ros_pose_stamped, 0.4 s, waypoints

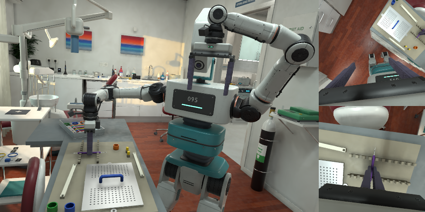R 381 -402 27, 0 0 -100, -70 -71 0, 7. L 287 103 400, 0 0 -100, 0 -100 0, 128. Base. Camera 1075 347 497, -85 -48 -21, -50 86 9
right_pose: {position: {x: 0.3810, y: -0.4023, z: 0.0270}, orientation: {x: 0.924, y: -0.381, z: 0.000, w: 0.001}}
right_gripper: {position: 0.0074}
left_pose: {position: {x: 0.2869, y: 0.1033, z: 0.3998}, orientation: {x: 1.000, y: 0.000, z: 0.000, w: 0.000}}
left_gripper: {position: 0.1280}
base: {forward: 0.0000, left: 0.0000, turn_left: 0.000}

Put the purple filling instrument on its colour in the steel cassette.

right_pose: {position: {x: 0.3707, y: -0.4177, z: 0.0761}, orientation: {x: 0.928, y: -0.373, z: 0.001, w: 0.001}}
right_gripper: {position: 0.0004}
